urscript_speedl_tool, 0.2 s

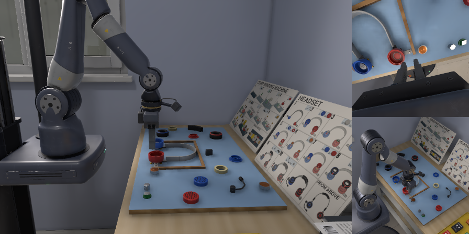R -78 306 813, 0 100 1, 5 1 -100, 21. Base. Camera 409, 0 25 97, 100 -1 0

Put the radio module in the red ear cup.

speedl(in_tool([-0.011, 0.243, 0.030, 0.00, 0.00, 0.00]), a=5)
rq_move(207)
set_base([0.000, 0.000, 0.00])
